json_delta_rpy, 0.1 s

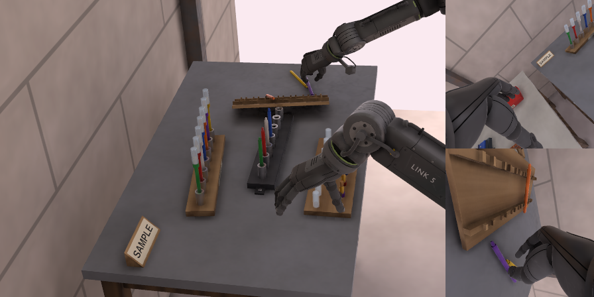R 487 -495 841, 15 -48 -87, 95 31 0, 9, tips 13 24 104, 13 54 105, 5 37 62, -8 34 55, -18 33 50. L 363 437 1117, 0 0 -100, -100 0 0, 81, tips 13 10 103, 18 -89 104, 3 -90 105, -11 -90 102, -24 -88 86. Base. Camera 217 1435 1929, 23 -80 -56, -97 -22 -9

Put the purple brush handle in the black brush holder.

{"right": {"position": {"x": 0.7, "y": 0.4, "z": -7.4}, "rotation": {"roll": 0.0, "pitch": 0.0, "yaw": 0.3}, "grip": 0.10}}
